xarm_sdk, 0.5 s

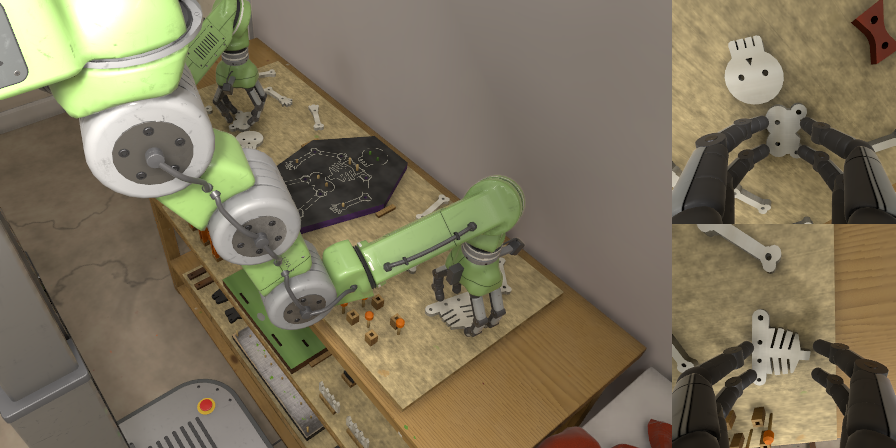R 506 -314 43, 0 1 -100, -13 -99 -1, 66, tips 18 -41 147, 18 40 147, -18 40 147, -18 -41 147. L 485 403 37, 0 0 -100, -70 72 0, 34, tips 18 25 147, 18 -25 147, -18 -25 146, -18 25 146. Base. Camera -52 -669 893, 42 55 -72, 80 -60 2
right.set_servo_cartesian([506.1, -314.2, 42.9, -179.7, 0.2, -7.5])
right.set_gripper_position(442)
right.move_thumb(18.4, -41.0, 146.7)
right.move_index(18.4, 40.5, 146.8)
right.move_middle(-18.4, 40.5, 146.7)
right.move_ring(-18.4, -41.0, 146.5)
left.set_servo_cartesian([484.9, 403.3, 36.6, -179.9, 0.1, -135.7])
left.set_gripper_position(229)
left.move_thumb(18.3, 25.1, 146.7)
left.move_index(18.4, -25.0, 146.7)
left.move_middle(-18.4, -24.5, 146.4)
left.move_ring(-18.4, 24.7, 146.4)
base.move(0.0, 0.0, 0.0)

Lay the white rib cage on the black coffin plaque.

right.set_servo_cartesian([507.4, -311.0, 42.5, -180.3, -0.2, -9.5])
right.set_gripper_position(445)
right.move_thumb(18.3, -40.9, 146.7)
right.move_index(18.4, 41.3, 146.8)
right.move_middle(-18.4, 41.2, 146.7)
right.move_ring(-18.4, -41.7, 146.5)
left.set_gripper_position(231)
left.move_index(18.4, -25.3, 146.8)
left.move_middle(-18.4, -24.9, 146.6)
left.move_ring(-18.4, 25.1, 146.6)
base.move(0.1, 0.0, 0.0)
